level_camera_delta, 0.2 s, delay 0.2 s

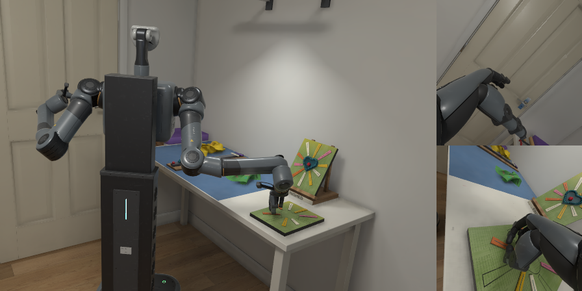R 282 657 1389, 0 100 0, 15 0 99, 0, tips 18 36 108, 24 53 109, 6 44 75, -13 40 67. L -727 302 1856, 42 12 90, 89 11 -44, 96, tips 17 13 122, 29 -106 123, 6 -107 125, -18 -107 121. Camera 683, 2 27 96, 100 -8 0

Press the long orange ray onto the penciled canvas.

R500504500t500506500i500497500m500499501r500501500 L500500500
